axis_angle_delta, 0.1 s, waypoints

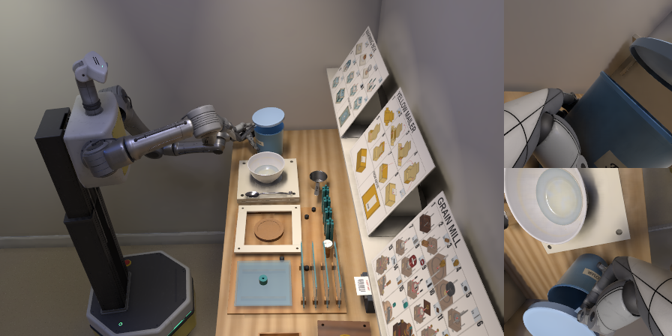R 673 197 203, 88 48 1, 1 0 -100, 0, tips 18 44 134, 18 56 136, 7 48 67, -11 47 60. L 739 260 64, 69 -69 -23, -71 -70 0, 104, tips 8 14 130, 25 -122 128, 7 -122 130, -11 -119 129. Base. Camera 520 -1621 1432, 6 78 -63, 99 -12 -6

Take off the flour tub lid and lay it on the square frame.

right position: -0.3 -1.7 -0.3; rotation: 0.92 -0.40 0.02 0.1; thumb: 0.3 2.8 -1.4; index: 0.5 -3.0 -1.6; middle: 0.0 -0.1 0.1; ring: 0.0 -0.1 0.0
left position: 0.0 0.0 0.0; rotation: -0.02 -0.55 -0.84 0.5; thumb: -0.7 -2.7 0.1; index: -0.1 1.8 0.5; middle: -0.1 1.3 0.2; ring: 0.0 0.7 0.2
base: -0.1 0.1 0.1
